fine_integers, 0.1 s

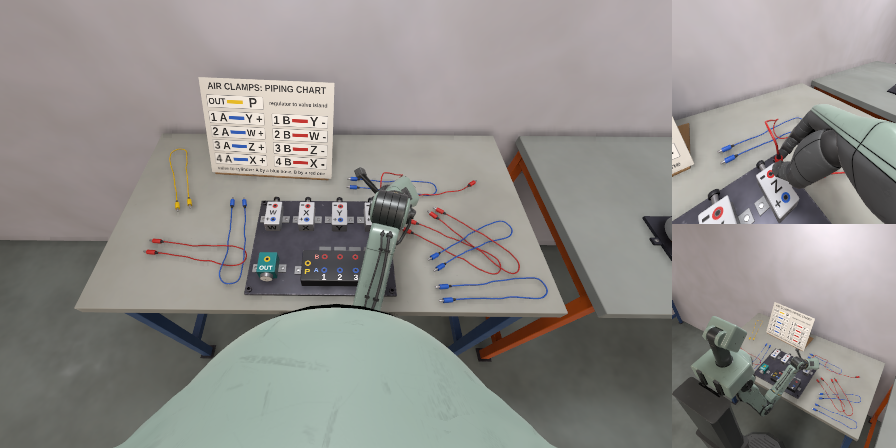R 639 -128 116, 42 31 -85, 57 -82 -1, 0, tips 20 43 149, 22 70 151, 8 54 75, -13 52 67. Base. Head 0 56. Camera 101 0 782, 56 0 -83, 0 -100 0
63870,-12775,11576,-27365,-8496,-7679,0,2043,4343,14853,2187,7045,15125,840,5419,7536,-1336,5174,6681,0,0,0,14,9773

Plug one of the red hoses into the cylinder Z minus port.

64642,-12025,10062,-27329,-8532,-8650,0,2142,5537,14506,2329,5742,14673,835,5335,7582,-1338,5177,6674,2,0,3,12,9773
